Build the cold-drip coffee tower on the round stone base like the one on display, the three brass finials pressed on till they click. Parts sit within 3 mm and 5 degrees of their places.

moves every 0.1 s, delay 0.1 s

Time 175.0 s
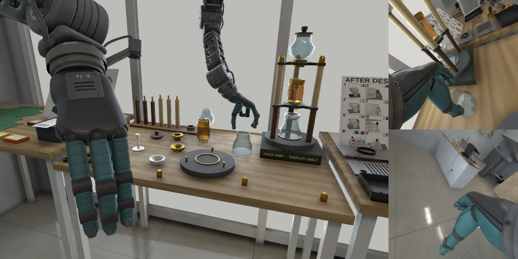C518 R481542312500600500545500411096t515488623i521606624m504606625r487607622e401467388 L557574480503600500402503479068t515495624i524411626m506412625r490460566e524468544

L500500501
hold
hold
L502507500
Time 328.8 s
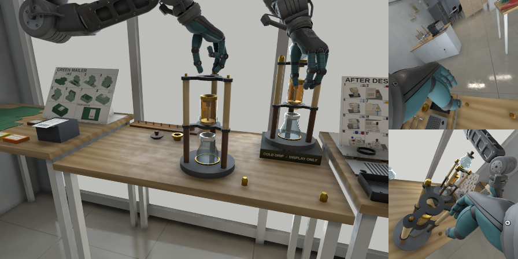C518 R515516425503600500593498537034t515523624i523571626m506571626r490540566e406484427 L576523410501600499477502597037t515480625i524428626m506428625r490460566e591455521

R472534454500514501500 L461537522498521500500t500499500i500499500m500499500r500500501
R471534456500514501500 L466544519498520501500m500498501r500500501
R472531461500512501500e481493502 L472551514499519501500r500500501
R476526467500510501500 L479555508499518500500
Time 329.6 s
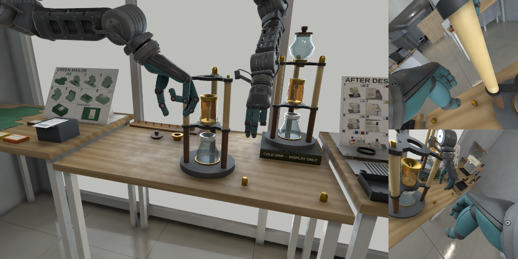C518 R494539395500600500600500504034t515523624i523571626m506571626r490540566e389479426 L550563420498600495529506596034t515477624i524428625m506428626r490460566e585464515

L496551493
L497544496
L499532497
L500522498
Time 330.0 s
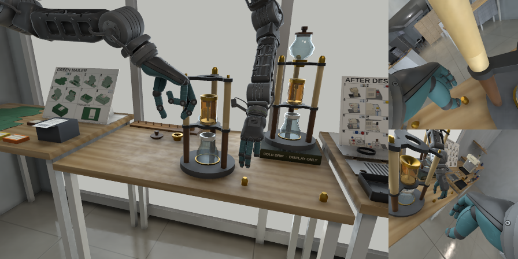C518 R494540394500600500600500503034t515523624i523571626m506571626r490540566e389479426 L548585418498600495531506595034t515477624i524428625m506428626r490460566e577474502

L501511500
hold
L500500501
hold
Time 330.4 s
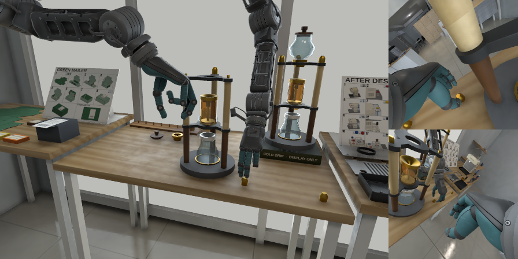C518 R494540394500600500600500504034t515523624i523571626m506571626r490540566e389479426 L548591418498600495530506595034t515477624i524428625m506428626r490460566e574476498

L500501500
L500507500
L500513500
L500516500
L500515499t500494500i500505500m500506500
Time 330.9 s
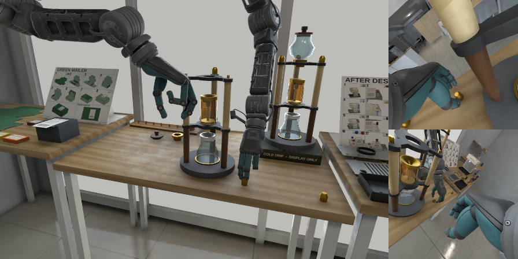C518 R494540394500600500600500504034t515523624i523571626m506571626r490540566e389479426 L548594418498600495530506595034t515477624i524428625m506428626r490460566e573476496

L501511499
L500507500i500506500m500506500
L500504500t500495500i500506500m500506500
Lt500496500i500506500m500506500
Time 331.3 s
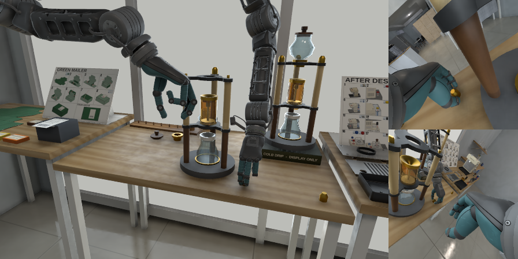C518 R494540394500600500600500504034t515523624i523571626m506571626r490540566e389479426 L548599417498600495530506595023t515472624i524433626m506434626r490460566e570478491

Lt500496500i500506500m500506500
Lt500501500i500506500m500501499
Li500506500
Lt500494498i499502499m500504498
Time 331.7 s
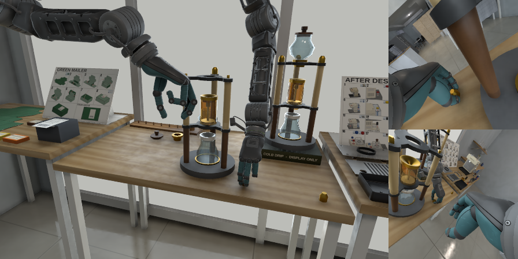C518 R494540394500600500600500504034t515523624i523571626m506571626r490540566e389479426 L548599417498600495530506595017t515471625i524440626m506438626r490460566e570478491

Lt501486496i499503498m500507498r500500498
L500498500t501483496i499504498m500508498r500500497
L500491500t501485496r500500497
L501482500500501500500i499506498r500500497
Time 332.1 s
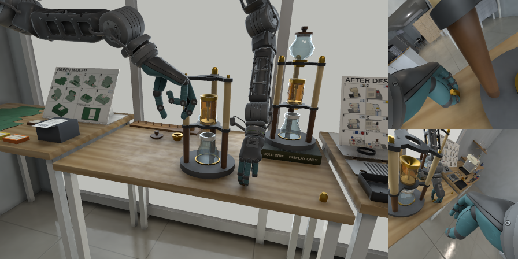C518 R494540394500600500600500504034t515523624i523571626m506571626r490540566e389479426 L548599417498600495530506595014t515469624i524441625m507439626r490460565e570478491

L501469501500503500500m499509496r500500497
R500500500 L500457501500505500500m499510496r500500497
L499446502500506500500t501485496r500500497
L498438502500507500500t501484495i498507497m499510495r500499497
